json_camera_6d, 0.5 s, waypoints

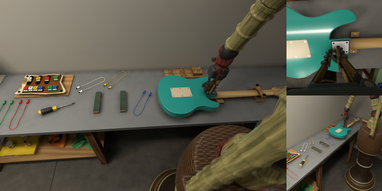R 399 -37 971, -3 63 78, 100 -4 7, 17. Base. Camera 832, 3 -62 -78
{"arm": {"position": [0.399, -0.037, 0.971], "rotation": [-0.073, -0.779, 0.623, 0.997, -0.039, 0.068], "gripper": 0.017}, "base": [0.000, 0.000, 0.000]}

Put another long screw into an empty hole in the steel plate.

{"arm": {"position": [0.406, -0.080, 0.966], "rotation": [-0.719, -0.556, 0.416, 0.694, -0.552, 0.462], "gripper": 0.023}, "base": [0.000, 0.000, 0.000]}
